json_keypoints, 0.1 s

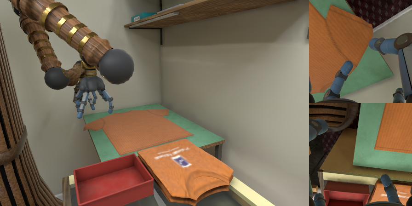R 333 -47 1067, 0 0 -100, 81 -58 0, 153, tips 0 -89 179, 146 0 157, 0 83 179, -146 0 157. L 329 369 979, 0 0 -100, -98 -21 0, 53, tips 0 36 178, 142 0 162, 0 -37 178, -141 0 162. Base. Camera 207 -1065 1377, 40 87 -28, 90 -43 -3
{"right": {"points": [333.4, -46.9, 1186.6, 262.7, 3.0, 1066.5, 403.5, -97.9, 1066.6], "thumb": [0.0, -89.4, 179.2], "index": [146.3, 0.0, 157.3], "middle": [0.0, 83.4, 179.2], "ring": [-146.3, 0.0, 157.3]}, "left": {"points": [329.4, 369.3, 1099.4, 293.9, 361.5, 979.4, 364.9, 376.5, 979.3], "thumb": [0.0, 35.7, 178.3], "index": [141.6, 0.0, 161.5], "middle": [0.1, -36.5, 177.9], "ring": [-141.4, 0.0, 161.7]}, "base": [0.0, 0.0, 0.000]}

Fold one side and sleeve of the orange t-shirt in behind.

{"right": {"points": [340.1, -49.8, 1181.3, 271.2, -12.9, 1061.4, 408.3, -87.6, 1061.3], "thumb": [0.0, -81.3, 179.2], "index": [146.2, 0.0, 157.4], "middle": [0.0, 72.4, 179.2], "ring": [-146.2, 0.0, 157.4]}, "left": {"points": [330.5, 368.4, 1099.4, 294.7, 357.9, 979.4, 366.1, 378.5, 979.3], "thumb": [0.0, 37.2, 179.0], "index": [145.1, 0.0, 157.9], "middle": [0.1, -37.2, 178.7], "ring": [-145.6, 0.0, 157.7]}}
